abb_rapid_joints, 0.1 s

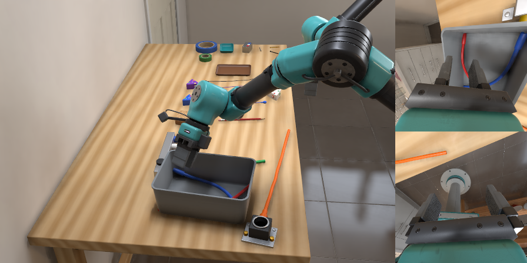R joints -29 33 111 -24 48 31, 544 -43 174, 0 0 -100, 28 -96 0, 94. L joints 9 41 92 -73 57 42, 709 491 136, 10 59 -80, 8 -81 -58, 36. Camera 135 1244 846, 48 -69 -54, -84 -54 -4
T_ROB_R: MoveAbsJ [-28.9,33.4,111.3,-24.0,47.8,31.0], vmax, fine, tool0;
T_ROB_R: g_MoveTo 94.0;
T_ROB_L: MoveAbsJ [9.0,41.0,92.3,-73.0,57.0,42.0], vmax, fine, tool0;
T_ROB_L: g_MoveTo 36.4;

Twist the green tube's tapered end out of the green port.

T_ROB_L: MoveAbsJ [4.2,45.0,83.8,-63.2,63.5,41.9], vmax, fine, tool0;
T_ROB_L: g_MoveTo 34.9;
